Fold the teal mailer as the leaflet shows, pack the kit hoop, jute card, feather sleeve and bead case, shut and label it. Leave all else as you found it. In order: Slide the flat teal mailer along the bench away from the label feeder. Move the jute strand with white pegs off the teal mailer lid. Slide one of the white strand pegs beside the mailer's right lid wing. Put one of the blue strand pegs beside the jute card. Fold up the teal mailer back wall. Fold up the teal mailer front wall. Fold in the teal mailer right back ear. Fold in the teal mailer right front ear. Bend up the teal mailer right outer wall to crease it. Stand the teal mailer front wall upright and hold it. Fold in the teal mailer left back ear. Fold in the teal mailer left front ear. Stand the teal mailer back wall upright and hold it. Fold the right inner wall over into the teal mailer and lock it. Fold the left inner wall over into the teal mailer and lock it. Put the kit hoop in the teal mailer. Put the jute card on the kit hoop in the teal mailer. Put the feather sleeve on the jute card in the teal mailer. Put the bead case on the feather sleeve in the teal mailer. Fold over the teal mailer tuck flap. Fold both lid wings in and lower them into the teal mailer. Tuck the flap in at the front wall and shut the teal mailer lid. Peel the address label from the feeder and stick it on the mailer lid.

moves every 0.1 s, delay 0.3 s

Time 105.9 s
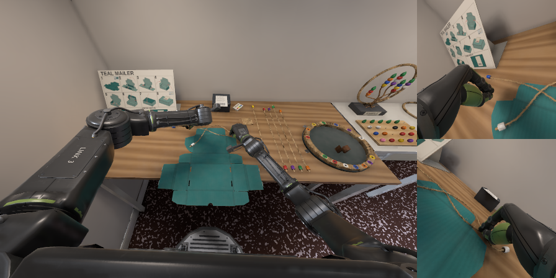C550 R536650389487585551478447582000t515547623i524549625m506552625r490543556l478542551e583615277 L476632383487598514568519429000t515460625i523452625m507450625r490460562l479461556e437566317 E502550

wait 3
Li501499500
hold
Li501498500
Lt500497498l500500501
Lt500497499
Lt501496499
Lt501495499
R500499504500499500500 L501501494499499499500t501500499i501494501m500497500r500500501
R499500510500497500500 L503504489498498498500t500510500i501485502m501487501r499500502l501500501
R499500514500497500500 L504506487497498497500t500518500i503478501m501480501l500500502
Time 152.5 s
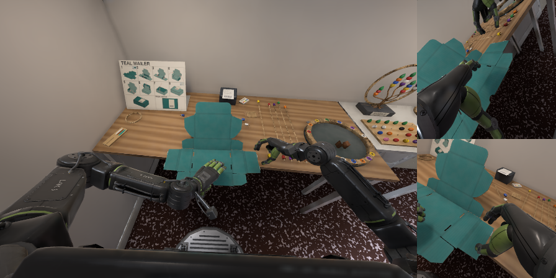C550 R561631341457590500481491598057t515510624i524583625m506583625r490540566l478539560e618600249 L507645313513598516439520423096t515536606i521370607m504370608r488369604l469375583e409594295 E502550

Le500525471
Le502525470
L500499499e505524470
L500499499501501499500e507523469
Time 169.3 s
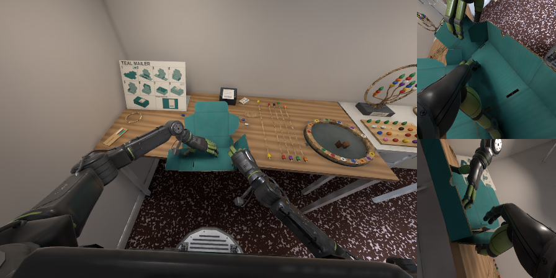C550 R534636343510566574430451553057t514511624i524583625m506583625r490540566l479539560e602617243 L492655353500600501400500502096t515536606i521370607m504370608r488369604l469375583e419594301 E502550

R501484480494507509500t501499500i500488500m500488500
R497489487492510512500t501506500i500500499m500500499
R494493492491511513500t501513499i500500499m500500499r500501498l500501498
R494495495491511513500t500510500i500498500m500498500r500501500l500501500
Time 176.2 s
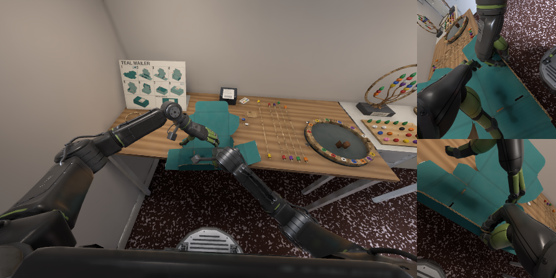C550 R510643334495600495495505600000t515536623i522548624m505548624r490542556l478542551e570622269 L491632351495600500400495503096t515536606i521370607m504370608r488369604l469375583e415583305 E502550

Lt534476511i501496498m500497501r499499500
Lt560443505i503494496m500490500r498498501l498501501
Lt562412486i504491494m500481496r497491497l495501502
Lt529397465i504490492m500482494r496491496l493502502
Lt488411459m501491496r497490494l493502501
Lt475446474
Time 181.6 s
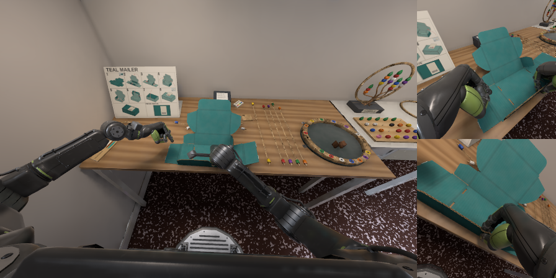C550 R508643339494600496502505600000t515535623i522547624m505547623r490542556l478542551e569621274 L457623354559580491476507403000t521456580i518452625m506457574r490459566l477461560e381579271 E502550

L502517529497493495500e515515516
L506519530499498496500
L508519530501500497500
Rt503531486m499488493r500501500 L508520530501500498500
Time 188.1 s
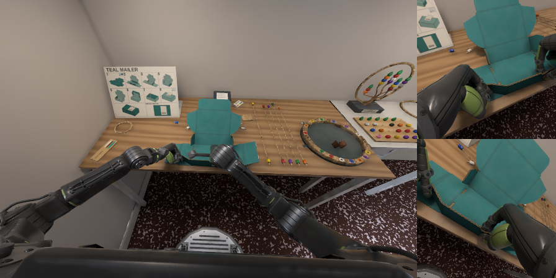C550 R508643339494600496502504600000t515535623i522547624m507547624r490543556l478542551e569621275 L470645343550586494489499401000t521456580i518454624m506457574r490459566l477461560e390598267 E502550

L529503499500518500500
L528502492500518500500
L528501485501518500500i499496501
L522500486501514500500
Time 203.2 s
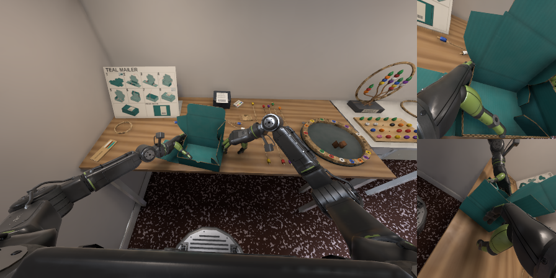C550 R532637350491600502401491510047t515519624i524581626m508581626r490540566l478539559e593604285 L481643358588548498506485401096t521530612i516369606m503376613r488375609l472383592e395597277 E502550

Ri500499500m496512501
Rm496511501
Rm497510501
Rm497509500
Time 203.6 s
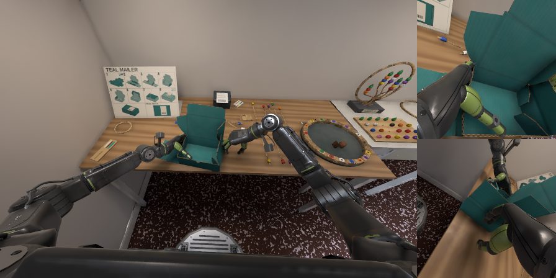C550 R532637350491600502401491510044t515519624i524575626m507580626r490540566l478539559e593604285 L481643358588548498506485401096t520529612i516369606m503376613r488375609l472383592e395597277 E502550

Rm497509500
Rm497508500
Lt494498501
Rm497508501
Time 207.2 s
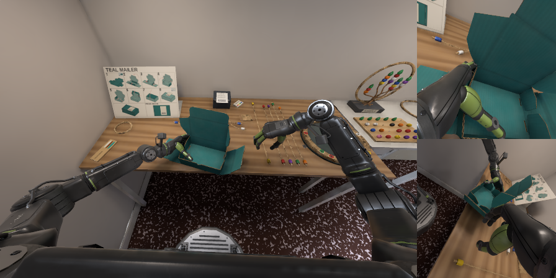C550 R562617343492600502401492513039t515519624i524573626m506574626r490540566l478539559e613594276 L483642357587549496503486401096t518533610i521375611m504375612r488375609l472383592e396597277 E502550

R482476495500520501500t500503499i500498499m500497499r500500499l501500500
R482477496500520501500t501508499i500496499m500495499r500500498l500500499
R482477496499520501500t499496501i501504500m500503501r500500501l500500501
R482477496499520501500
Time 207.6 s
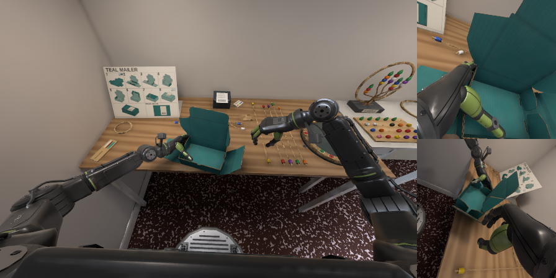C550 R554608342492600504408491539025t515527623i523567625m506568624r490540565l479539559e614593274 L483642357587549496503487401096t518533610i521375611m504375612r488375609l472383592e396597277 E502550

R482477496500520501500i500504501
R482477496500520501500
R482478496500520501500
R481480495500520501500
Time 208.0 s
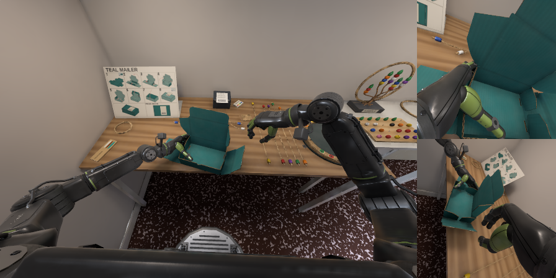C550 R548599341492600505422491561027t515526624i524569625m506569625r490540566l479539559e613592277 L483642357587549496503487401096t518533610i521375611m504375612r488375609l472383592e396597277 E502550

R480483495499519501500
R480486496499519501500
R479491496500520501500
R477496495500520501500e480490523
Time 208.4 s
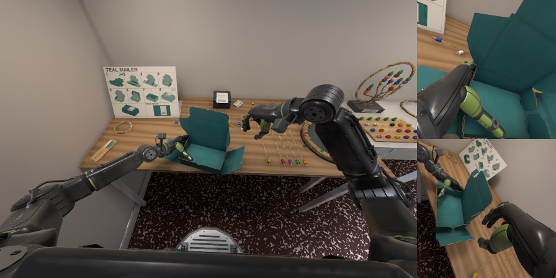C550 R539589339493599507446490583031t515524624i524570625m506570625r490540566l479539560e606590287 L483642357587549496503486401096t518533610i521375611m504375612r488375609l472383592e396597277 E502550

R475503494500520501500e484484522
R475510494500519500500e484483521
R477516495499516501500e485488516 Lt497498501
R480520496499512501500e488491512
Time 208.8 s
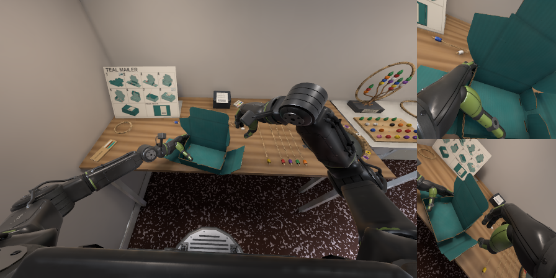C550 R531587338494599508469490594031t515524624i524570625m506570625r490540566l479539560e599588294 L483642357587549496503486401096t518533610i521375611m504375612r488375609l472383592e396597277 E502550

R484522496500509501500e491493508
R485522496500508500500e490497507
R486522496500507500500e487504505 Lt496496502
R486523496500507501500
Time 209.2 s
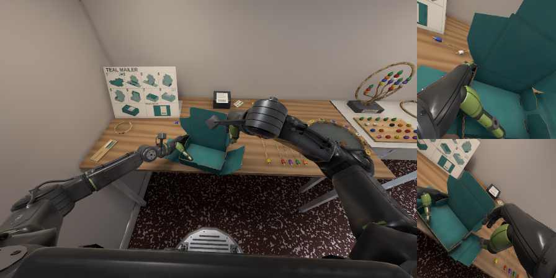C550 R520594336495600509493491599031t515524624i524570625m506570625r490540566l479539560e593582302 L484642357587549496503487401096t519533610i521375611m504375612r488375609l472383592e396597277 E502550

R486523496500507501500
R486522496500507500500 Lt496495503i500502501
R486523497500507500500 Lt497495504i500503502m500501501
R486522497500506501500
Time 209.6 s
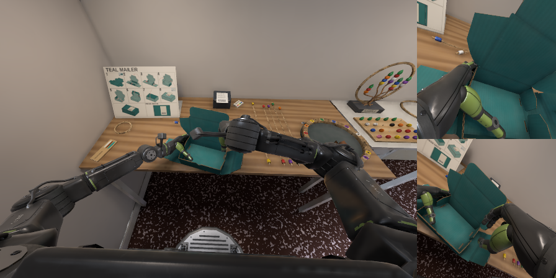C550 R514604334496599509505491599031t515524624i524570625m506570625r490540566l479539560e586585303 L484642357587549496503486401096t519533610i521375611m504375612r488375609l472383592e396597277 E502550

R487522496500506501500
R487522496500507500500 Ll500501501
R487523496500507500500e482511498 Lt496496502i500501501
R486523497500507501500e483510497 Lt496497501
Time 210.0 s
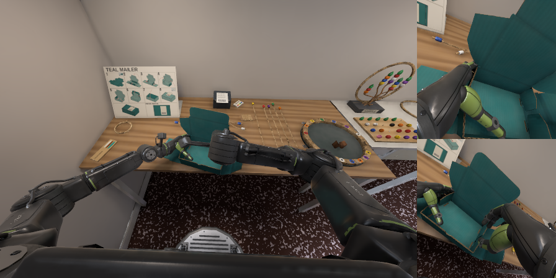C550 R507615333496600509514491599031t515524624i524570625m506570625r490540566l479539560e579592303 L483642357587549496503486401096t519532611i521376612m504376613r488375609l472383592e396597277 E502550

R487523497500506501500 Lt499503497i500497498m500498499r500499499l499495495
R489523497500505500500
R493525499500504500500
R497526500
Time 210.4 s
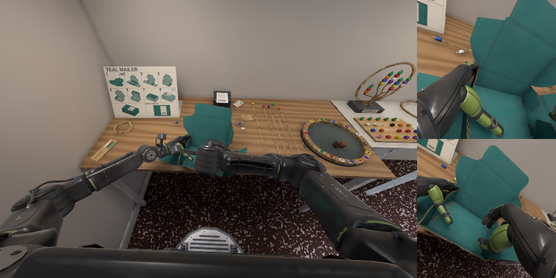C550 R502624332497600509523492597031t515524624i524570625m506570625r490540566l479539560e573595302 L483643357587549496503487401096t515529613i521377613m504376613r488375609l472384593e396598277 E502550

R500526501 Lt500501500
R501524502e502506495
R501515501e501502498
hold
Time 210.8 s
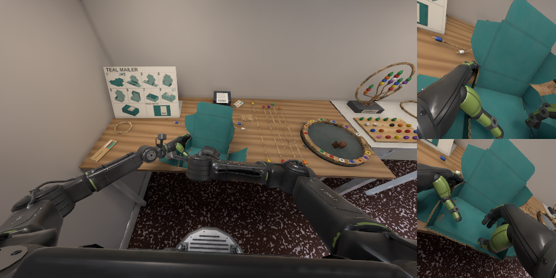C550 R498637332498600509529492595031t515524624i524570625m506570625r490540566l479539560e569601298 L483643357587549496503487401096t515532611i520374611m504374612r488374608l471379588e396598277 E502550

R500499499
Rt500505500i500495500m500495500 Li501501501
hold
Ri500495500m500495500
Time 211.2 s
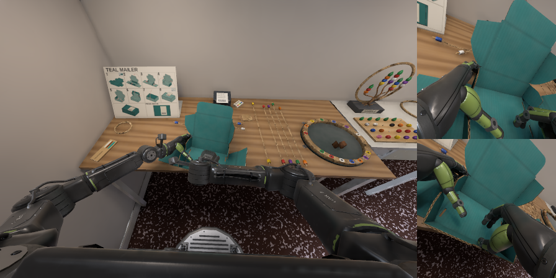C550 R498642333498600509529492595031t515524624i524570625m506570625r490540566l479539560e569602297 L483643357587549496503487401096t515532611i520374611m504374612r488374608l471379588e396598277 E502550

Rt500504500i500495500m500495500
Rt500503500i500495500m500495500
Rt500503500i500495500m500495500
Rt500503500i500495500m500495500 Li500500499
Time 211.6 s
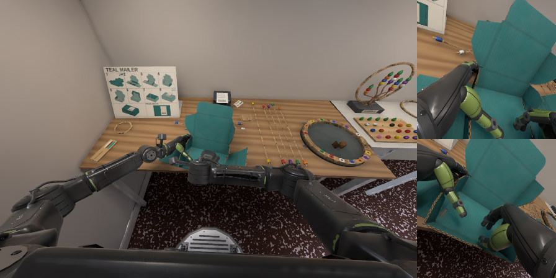C550 R498642333497600509529492595021t515529624i524565625m506565625r490540566l479539560e569602297 L483643357587549496503487401096t515532611i521375611m504374612r488374608l471379588e396598277 E502550

Rt500504500i500495500m500495500
Rt500504500i500495500m500495500 Li500499499
Rt500504500i500494500m500495500 Li500499500
Rt500504500i500494500m500495500
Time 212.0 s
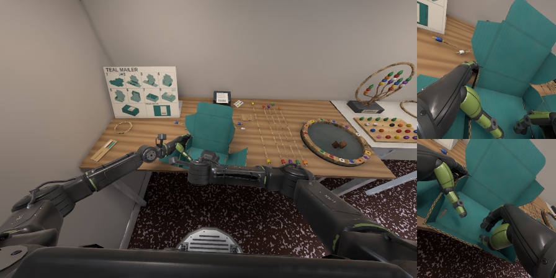C550 R498642333497600509529492595009t515533624i524558626m506558625r490540566l479539560e569602297 L483643357587549496503487401096t515532611i521375611m504374612r488374608l471379588e396598277 E502550

Rt500504500m500496500
R501499499499500500500t500504500
R502499502495500502500t500504500
R502500504491500504500t500502500i500499500
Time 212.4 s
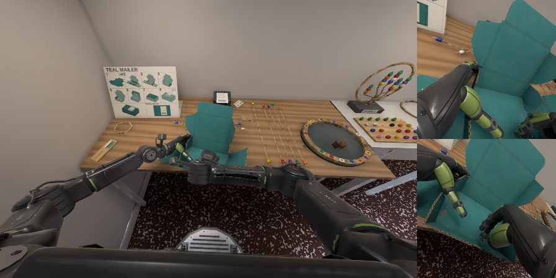C550 R498642333497600509529492595000t515538624i524552626m506552626r490540566l479539560e569602297 L483643357587549496503487401096t515532611i521374611m504374612r488374608l471379588e396598277 E502550

R502500503493500503500t501509497i499495498m500495498r500500499l500500499
Rt502520491i497489495m499490494r500500497l500500497
R501498499t503523489i496488494m499489493l501500497
Rt501514494i498493497m499494496r500500497l501501497
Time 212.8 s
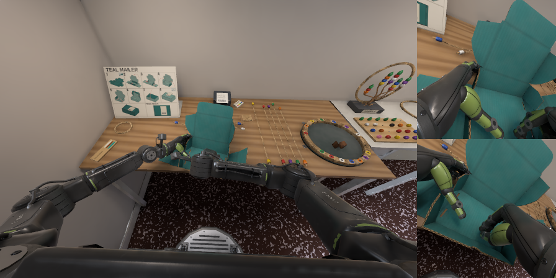C550 R498642334494600500529502596000t515541624i524550626m506550625r490540566l479539559e570602297 L483643357587549496503487401096t515532611i521374611m504374612r488374608l471379588e396598277 E502550

Rt500503499i500498500m499499500r500500497l501501498
Rt500500499i501499500m498501501r500500497l500500498
Rr500500497l500500498 Li500501500
R502499499t500501499r500501498
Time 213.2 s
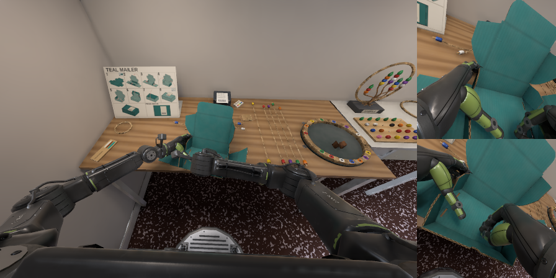C550 R499642334494600500529502596000t516543623i523550625m507549624r490540562l479540556e570602297 L483643357587549496503487401096t515532611i521374611m504374612r488374608l471379588e396598277 E502550

hold
Rm500499500r499501500
Rl500500501
Ri500501500r500500501 Li500499500
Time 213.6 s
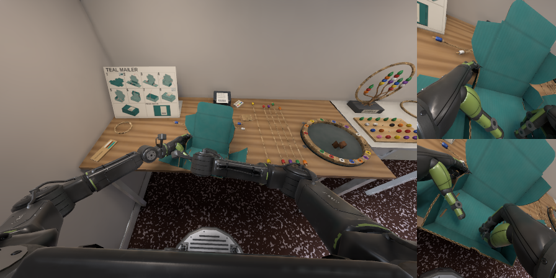C550 R499642334494600500529502596000t515541623i524548625m506550625r490541559l479540554e570602297 L483643357587549496503487401096t515532611i521375611m504374612r488374608l471379588e396598277 E502550

R501492499t501501500i501503501m500502500r500500501 L496497505
R501478499t500493500i502510501m501509500r500500502l500500502 L489495515
R500471496502500499500t500485501i501519501m501517501r500499505l500500503 L480494520
R498474490507499497500t500483500m500519500l500500503e494492508 L472493520
R496484485512499496500t500488501i500514500m500513500r500499503e493496505 L466493517
R496496482515499496500i499507499r500500502l500500501e492501501 L463493514498500499500
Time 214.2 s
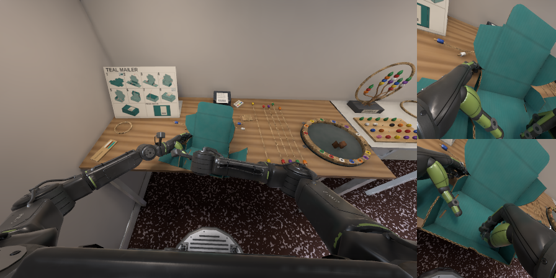C550 R499636334494600500529501596001t515538623i525553626m506554625r490541561l478540556e569600299 L480643361587549496503487401096t515532611i521374611m504374612r488374608l471379588e397597279 E502550

R496502481516499496500l500500501 L468492510495500497500
R496503483514498496500t500501500i499501499e491509494 L478492505492500496500
R494503486512497498500t500501500e491533470 L486491501490500495500
R497504486512499497500l501499501e491548452 L489491498488500494500
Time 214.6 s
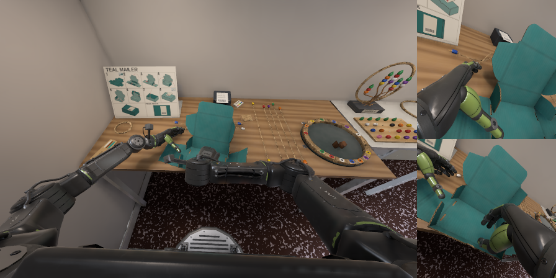C550 R498631329499599515527486595031t515523624i525569626m506570625r490540565l478540558e567599300 L467640368587548496503486401096t515532611i521374611m504374612r488374608l471379588e396597278 E502550

R499505482514500495500e491538458 L490491496486499493500
R499504484514500495500e494519476 L490490494484499492500
R499502491e497507490 L491490494483500491500
L494492496486500493500
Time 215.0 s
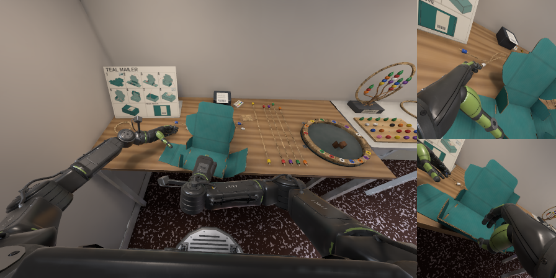C550 R496633323502594534524466591031t515524624i524570625m506570625r490540566l478540559e564611289 L459637369591540489501471404096t515532611i521374611m504374612r488374608l471379588e395595279 E502550

L498495498
hold
hold
L501499498500500500500
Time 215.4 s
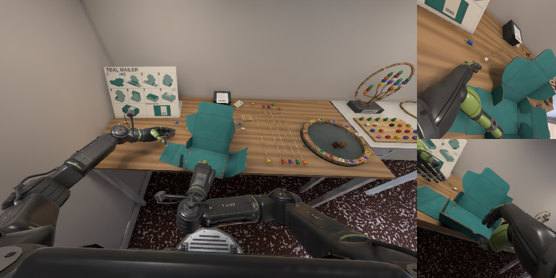C550 R495634320506589546522454586031t515524624i524570625m506570625r490540566l479539560e562616283 L455633367595525483498450413096t515532611i521374611m504374612r488374608l471379588e394592281 E502550

R501503501
R502512506501500500500e504507490
R503520509e505511483
R503522510502499500500e505511481
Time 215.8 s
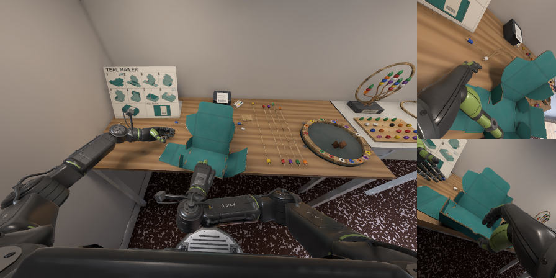C550 R495634320506589546522454586031t515524624i524570625m506570625r490540566l479539560e562616283 L455633367595525482497449414096t515532611i521374611m504374612r488374608l471379588e394592281 E502550

R502517508e503508486
R502508503e501504493
R501501500
hold
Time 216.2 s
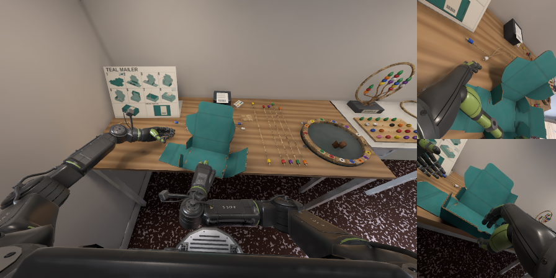C550 R496642324507588547521453586031t515524624i524570625m506570625r490540566l479539560e564620275 L455633367595525482497449414096t515532611i521374611m504374612r488374608l471379588e394592281 E502550

Rt500505500i500497501m500495500
hold
Rt500505500i500496500m500495500
Rt500505500i500494500m500495500
Rt500504500i500494500m500495500
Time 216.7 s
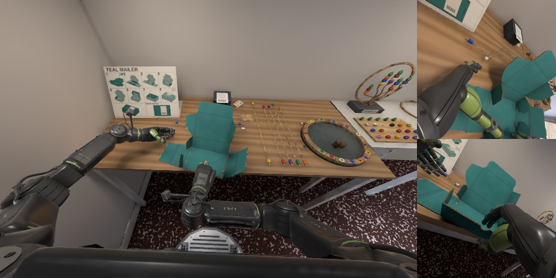C550 R496643325506588547521452585030t515525624i524570625m506569625r490540566l479539560e565620275 L455633367595525482497449414096t515532611i521374611m504374612r488374608l471379588e394592281 E502550

Rt500504500i500495500m500495500
Rt500504500i500494500m500495500
Rt500504500i500494500m500495500
Rt500505500i500494500m500495500
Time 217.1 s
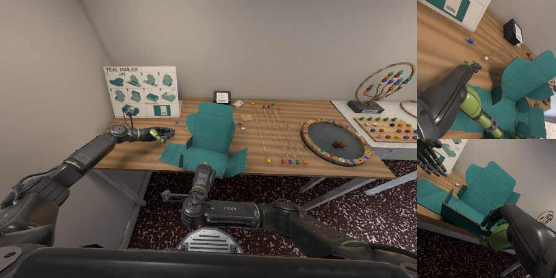C550 R496643325506588547521452585017t515531625i524564626m506562625r490540566l479539560e565620275 L455633367595525482497449414096t515532611i521374611m504374612r488374608l471379588e394592281 E502550

Rt500505500i500493500m500495500
Rt499505500i500494500m500495500
Rt499505500m500496500
R501499501497500501500t500506498i499496498m500497498
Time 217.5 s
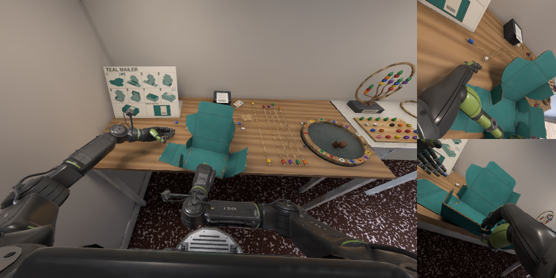C550 R496643325506588547521452585004t516536625i524556626m506556625r490540566l479539560e565620275 L455633367595525482497449414096t515532611i521374611m504374612r488374608l471379588e394592281 E502550

R502498504490500502500t502520492i497490496m499492495r500500497l500500498
R503497506485500503500t504531483i496485492m499487491
R503496507484500504500t505534481i495483491m498485491r500500497l501500497
R502496507484500505500t505534482i494482491m498484491r500500497l501501497
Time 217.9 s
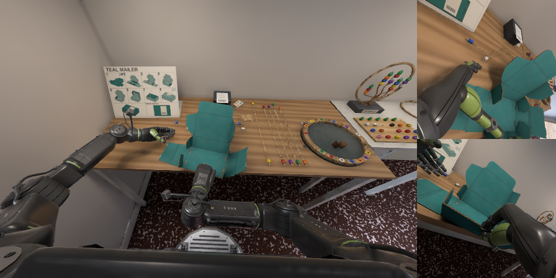C550 R496643325506589546521454586000t515538625i524552626m506553626r490540566l479539560e565620275 L455633367595525482497449414096t515532611i521374611m504374612r488374608l471379588e394592281 E502550

R502496507483500505500i493483492m496486492r500500497
R503497507483500504500i493484493m497485492r500500497l500500498e497495509
R504499507483500504500r500500497l500500498e497494510
R503499506487500504500
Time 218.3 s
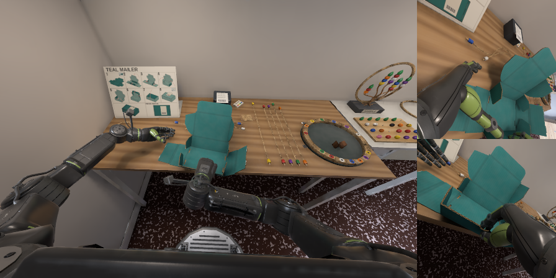C550 R496643327500598521524479595000t516539624i526551625m507552624r490540562l479540556e564619277 L455633367595525482497449414096t515532611i521374611m504374612r488374608l471379588e394592281 E502550

R502498503493500502500i496483492r500501497l500501498
R501499500
hold
Rt506535482r499501499l500501498
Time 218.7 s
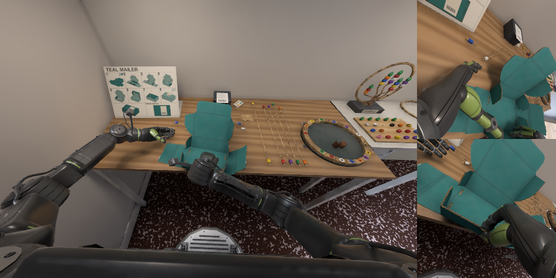C550 R497642330494600500524501597000t514539624i523551626m505552625r490540559l479540554e563618280 L455633366595525482497449414096t515532611i521374611m504374612r488374608l471379588e394592281 E502550

hold
R501499499
R506498503499498501500r500501499
R511498507497495501500
R514498509496494501500
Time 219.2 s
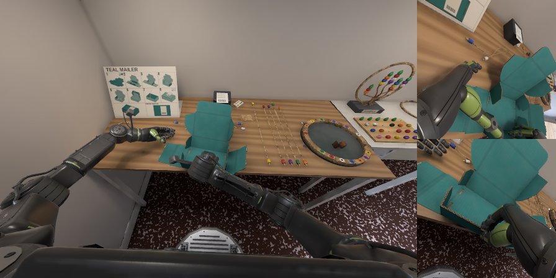C550 R497642330495600499524502597000t515539624i525550625m505551625r490541557l478541551e563618280 L455633366595525482497449414096t515532611i521374611m504374612r488374608l471379588e394592281 E502550

R514498510496494501500
R514499509497494500500
R514499509498494500500
R514500508499494500500
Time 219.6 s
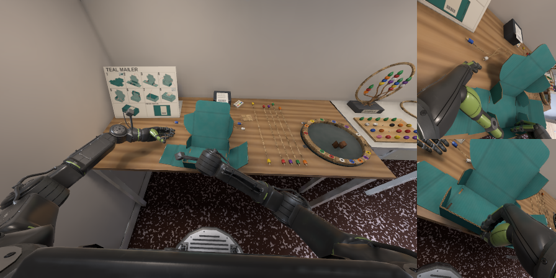C550 R502642333494600494516507598000t515539624i525550625m505551625r490542556l478542551e568616281 L455633366595525482497449414096t515532611i521374611m504374612r488374608l471379588e394592281 E502550

R514500508500494500500
R509503504500496500500
R504507501
R501507499
